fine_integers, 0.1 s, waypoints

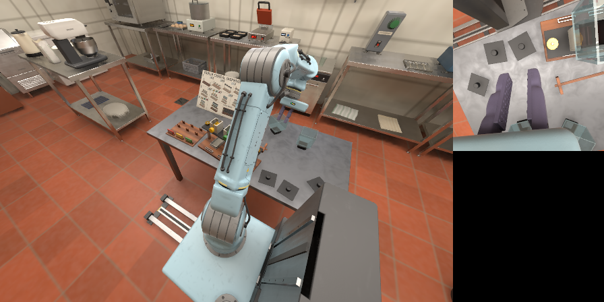R 57 -464 369, 6 51 -86, 99 -12 0, 20. Base. Camera -22 118 777, 34 -55 -76, -85 -52 0
5708,-46417,36937,-20465,-18047,-5605,2001,0,0,0

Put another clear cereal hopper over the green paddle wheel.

5882,-46380,36841,-20448,-18015,-5583,2000,-5251,-131,0
